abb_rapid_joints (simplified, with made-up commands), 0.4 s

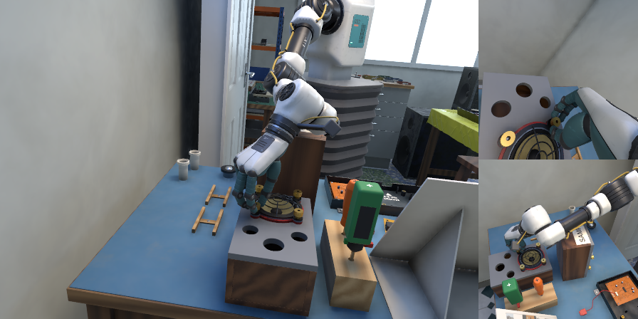R joints 28 42 54 2 -74 67, 430 -690 139, -1 0 -100, 9 -100 0, 13, tips 14 33 123, 24 61 125, 5 61 124, -9 42 56, -22 42 51. Torso joints 440. Base. Camera 879 -1057 456, -76 54 -36, 55 83 7
MoveAbsJ [28.3,41.7,54.1,2.0,-73.6,66.9], v10, fine, tool0;
g_MoveTo 13.2;
Set_thumb [14.0,33.2,123.5];
Set_index [23.7,61.2,125.1];
Set_middle [5.2,61.5,124.0];
Set_ring [-9.4,42.2,55.9];
Set_little [-21.9,41.6,51.0];
Set_torso [439.7];
Set_base [0.0,0.0,0.0];

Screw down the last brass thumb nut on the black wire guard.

MoveAbsJ [11.9,54.6,66.4,37.0,-53.6,26.9], v400, fine, tool0;
g_MoveTo 12.8;
Set_thumb [14.1,33.8,123.2];
Set_index [23.5,61.5,124.9];
Set_middle [5.2,60.8,123.9];
Set_little [-21.6,41.6,50.9];
